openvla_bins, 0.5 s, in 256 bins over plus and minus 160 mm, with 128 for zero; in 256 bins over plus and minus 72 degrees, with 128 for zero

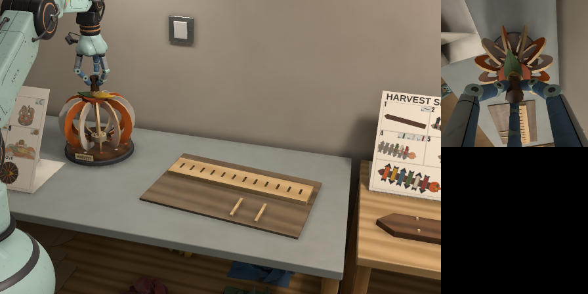R -392 -206 1667, -3 89 46, 87 -21 45, 19, tips 0 -18 145, 15 9 145, -15 9 145. Base. Camera 831, 3 -89 -45

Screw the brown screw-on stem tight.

128 128 128 125 221 177 8 128 128 128 128 128 128 128 128 128 128 128 128
